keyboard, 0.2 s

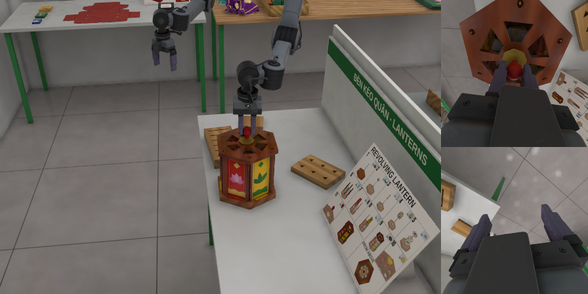R -259 812 1960, 0 100 0, -78 0 63, 94. L 77 824 1400, 0 100 0, 100 0 -3, 30. Base. Camera 1080, -1 54 84, 100 2 0

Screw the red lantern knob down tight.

L> z11
